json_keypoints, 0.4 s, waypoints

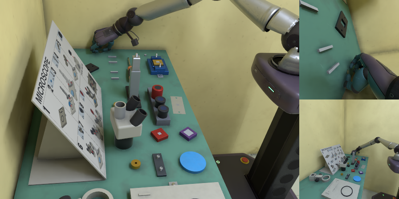R 696 -423 -1, 21 -43 -88, 93 37 5, 10, tips 17 29 106, 18 65 108, 6 43 75, -10 40 67, -22 39 60. Base. Camera 727 803 637, -19 -79 -59, -98 16 10
{"arm": {"points": [671.0, -372.0, 104.5, 682.5, -428.8, -1.6, 710.5, -417.7, -0.3], "thumb": [16.6, 29.0, 106.1], "index": [17.5, 64.8, 107.9], "middle": [6.1, 43.4, 74.6], "ring": [-9.9, 40.3, 66.5], "little": [-21.7, 38.7, 59.8]}, "base": [0.0, 0.0, 0.000]}

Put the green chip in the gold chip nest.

{"arm": {"points": [670.5, -371.8, 99.6, 685.9, -426.9, -6.4, 706.0, -418.9, -5.4], "thumb": [17.6, 33.9, 106.4], "index": [18.0, 57.7, 107.9], "middle": [6.1, 43.4, 74.8], "ring": [-9.9, 40.5, 66.6], "little": [-21.5, 38.6, 59.8]}, "base": [-0.1, -0.1, 0.000]}
